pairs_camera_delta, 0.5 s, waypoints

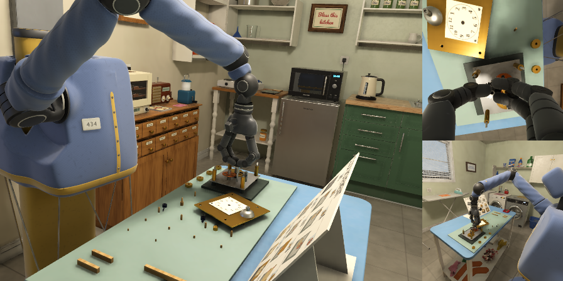R 86 81 1129, -9 96 27, -75 -24 61, 1, tips 0 -14 159, 15 8 159, -15 12 161. Base. Camera 472, 8 -96 -26

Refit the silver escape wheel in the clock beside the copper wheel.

position x=-1 y=+7 z=+1 grip=-1 thumb thumb_x=+0 thumb_y=+3 thumb_z=-1 index index_x=+0 index_y=+1 index_z=+0 middle middle_x=+0 middle_y=-5 middle_z=-2 | base forward=+0 left=+0 turn_left=+0.0
